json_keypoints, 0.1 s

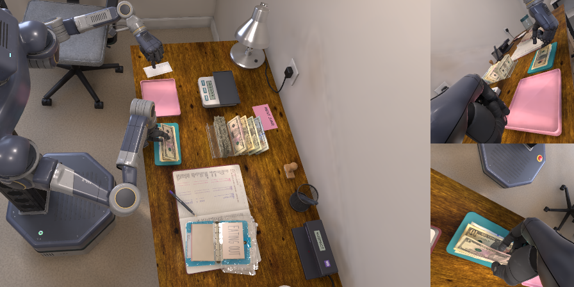R 492 7 67, 73 5 -68, -68 16 -72, 10, tips 15 28 124, 15 65 125, 7 43 75, -9 40 66, -21 39 60. L 461 341 96, 26 -34 -91, -57 71 -43, 0, tips 21 -44 80, 17 -48 125, 6 -43 75, -10 -41 66, -22 -39 60. Base. Camera 447 -671 1317, 17 46 -87, 99 -9 14
{"right": {"points": [404.1, 1.4, 149.5, 501.9, 4.5, 78.3, 481.2, 9.3, 56.6], "thumb": [14.9, 28.4, 124.3], "index": [15.4, 64.6, 124.9], "middle": [6.6, 43.2, 74.6], "ring": [-9.5, 40.1, 66.0], "little": [-21.2, 39.1, 59.8]}, "left": {"points": [430.3, 381.8, 204.9, 455.3, 348.1, 92.0, 466.6, 334.0, 100.5], "thumb": [20.9, -43.8, 80.3], "index": [17.4, -48.4, 124.8], "middle": [6.2, -43.2, 74.6], "ring": [-10.2, -40.6, 66.3], "little": [-22.3, -38.6, 59.8]}, "base": [0.0, 0.0, 0.000]}

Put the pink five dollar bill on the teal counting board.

{"right": {"points": [393.1, 0.8, 163.9, 490.7, 3.8, 92.6, 470.3, 8.5, 71.1], "thumb": [15.0, 29.2, 124.0], "index": [15.3, 64.5, 124.8], "middle": [6.6, 43.1, 74.2], "little": [-20.9, 39.1, 59.9]}, "left": {"thumb": [21.8, -43.8, 80.3], "index": [17.5, -48.3, 124.8], "middle": [6.2, -43.2, 74.5], "ring": [-9.9, -40.6, 67.1], "little": [-22.3, -38.7, 59.8]}}
